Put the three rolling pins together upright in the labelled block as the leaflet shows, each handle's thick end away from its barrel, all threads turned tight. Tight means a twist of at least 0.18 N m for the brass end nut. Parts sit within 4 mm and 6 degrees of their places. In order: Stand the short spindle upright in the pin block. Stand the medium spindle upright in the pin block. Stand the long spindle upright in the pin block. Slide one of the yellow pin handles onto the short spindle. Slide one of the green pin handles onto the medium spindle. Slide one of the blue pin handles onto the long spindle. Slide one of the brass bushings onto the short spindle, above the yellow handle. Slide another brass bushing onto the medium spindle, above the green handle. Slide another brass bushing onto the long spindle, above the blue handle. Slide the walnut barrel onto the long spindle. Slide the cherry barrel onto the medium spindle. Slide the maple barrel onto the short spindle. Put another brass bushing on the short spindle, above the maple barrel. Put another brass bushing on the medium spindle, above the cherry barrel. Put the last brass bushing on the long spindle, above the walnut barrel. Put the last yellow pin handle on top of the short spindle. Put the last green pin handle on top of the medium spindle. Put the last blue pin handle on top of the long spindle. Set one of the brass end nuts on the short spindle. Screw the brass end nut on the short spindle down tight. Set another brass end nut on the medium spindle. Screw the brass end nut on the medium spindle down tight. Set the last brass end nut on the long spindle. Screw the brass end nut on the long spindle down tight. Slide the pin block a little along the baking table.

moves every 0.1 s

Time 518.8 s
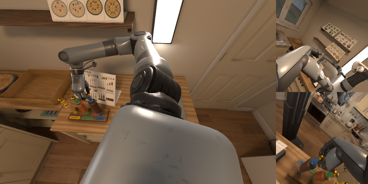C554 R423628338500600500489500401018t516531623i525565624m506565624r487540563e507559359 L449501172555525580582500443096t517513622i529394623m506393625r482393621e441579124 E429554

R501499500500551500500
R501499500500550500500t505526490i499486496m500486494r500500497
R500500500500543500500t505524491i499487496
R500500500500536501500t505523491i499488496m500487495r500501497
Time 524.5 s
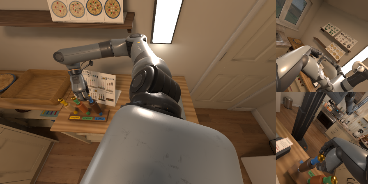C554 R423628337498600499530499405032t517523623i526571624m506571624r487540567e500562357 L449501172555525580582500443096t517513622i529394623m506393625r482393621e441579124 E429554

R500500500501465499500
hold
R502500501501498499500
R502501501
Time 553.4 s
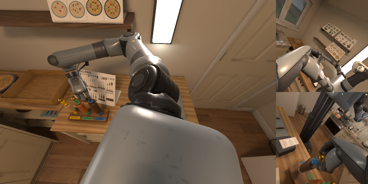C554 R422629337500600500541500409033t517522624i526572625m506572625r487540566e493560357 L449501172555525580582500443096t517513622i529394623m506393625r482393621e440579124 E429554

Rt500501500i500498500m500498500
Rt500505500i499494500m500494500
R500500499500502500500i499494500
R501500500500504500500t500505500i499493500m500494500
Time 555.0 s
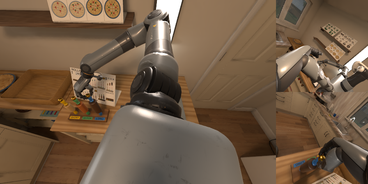C554 R423629338501600500416501446018t516529623i525562624m506565625r487541558e520542358 L449501172555525580582500443096t517513622i529394623m506393625r482393621e441579124 E429554

R500500500500530501500t502516495r500501498
R500500499500527500500t502517495i499493498r500501499
R501500499500526500500t502518495r500501499
R501500498500529500500i499492498m500489496r500501499e508508499
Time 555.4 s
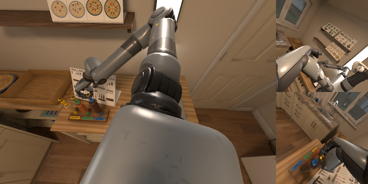C554 R423629337501600500401501484018t516529623i525562624m506565625r486542557e525540357 L449501172555525580582500443096t517513622i529394623m506393625r482393621e441579124 E429554

R500500498500533500500t503519495
R500500500500532501500
R499500500500519501500t503518495
R499500500500507501500
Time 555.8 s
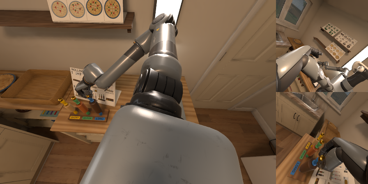C554 R423629337500600500402500520018t516529624i525562625m506565625r486543556e526544357 L449501172555525580582500443096t517513622i529394623m506393625r482393621e441579124 E429554

Rt503515495i500494498m500491496
Rt503514496i500495499m500491497
hold
Ri500495498
R501500501t502515496
R501500501
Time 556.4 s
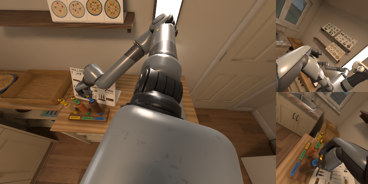C554 R423629337500600500402500520019t517528623i525562624m506565625r486543556e526544357 L449501172555525580582500443096t517513622i529394623m506393625r482393621e441579124 E429554

hold
Rt503517495i500494498m500490496
Ri500493498m500489496
hold
Rt501508498i500497499m500495498
Rt499500500i500501500m500501500
Rt500499500
Rt500498500i500502500m500502500
Rt500498500i500502500m500502500
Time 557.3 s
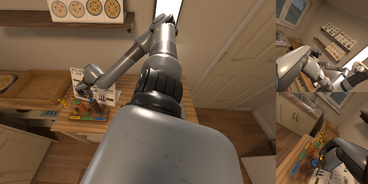C554 R423629337500600500402500521023t516526624i525564624m506567625r486543556e526544357 L449501172555525580582500443096t517513622i529394623m506393625r482393621e441579124 E429554

Rt500497500i500503500m500503500
Rt500495500i501507500m500505500r500499504
Rt501496500r500497506
Rm500502499r500497507
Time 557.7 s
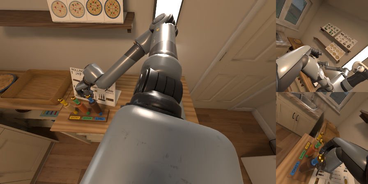C554 R423629337500600500402500521032t516522624i526570624m506572625r487541560e526544357 L449501172555525580582500443096t517513622i529394623m506393625r482393621e441579124 E429554

Rr500499506
Rr500500504
Rr500501503
hold
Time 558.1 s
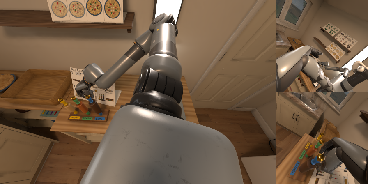C554 R423629337500600500402500521034t517521624i526572624m506572624r487540566e526544357 L449501172555525580582500443096t517513622i529394623m506393625r482393621e441579124 E429554

hold
R500500499t500503500i500497500m500497500
R500500498500501500500t500509500i499492500m500492500
Rt500512500i499489500m500489500
R500500500500501500500t500503500i500499500m500499500
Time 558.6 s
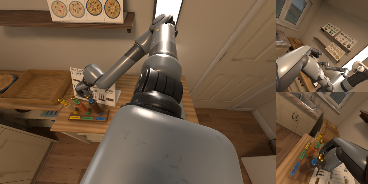C554 R423629336500600500402500522022t517527624i525566625m506565625r487541567e526545357 L449501172555525580582500443096t517513622i529394623m506393625r482393621e441579124 E429554

R500500500500502500500t501513496i500494498m500496498r500500498
R500500500500502500500t503526490i499488495m500491495r500500497
R500500500500502500500t503523492
R500499500500502500500t503523492i499485496m500488496r500500497
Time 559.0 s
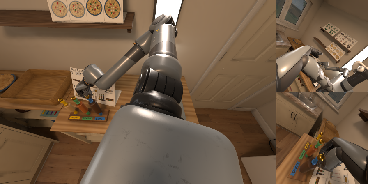C554 R423629337500600500403500524018t517531623i525567624m506564624r487541564e526545357 L449501172555525580582500443096t517513622i529394623m506393625r482393621e441579124 E429554

R500499500500503500500i499485496r500500497
R500499500500504500500m500489496
R500500500500506500500r500500497
R500500500500508500500
